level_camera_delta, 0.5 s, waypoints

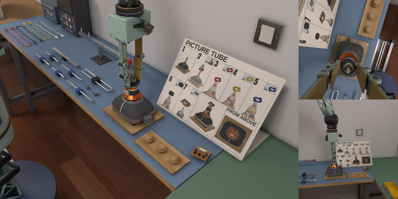R -58 528 855, 0 100 0, -66 0 -75, 49. Base. Camera 710, 1 60 80, 100 -1 0

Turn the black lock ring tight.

R500499500500500500482 B501500500
